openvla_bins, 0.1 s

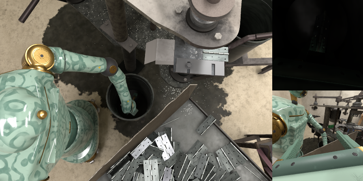R -140 379 641, -13 -95 28, 94 -21 -26, 110. L -40 126 1355, 2 16 99, 78 62 -12, 46. Camera 1743, -1 -22 -98

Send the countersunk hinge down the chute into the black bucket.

128 128 128 128 128 128 255 128 128 131 127 128 127 97
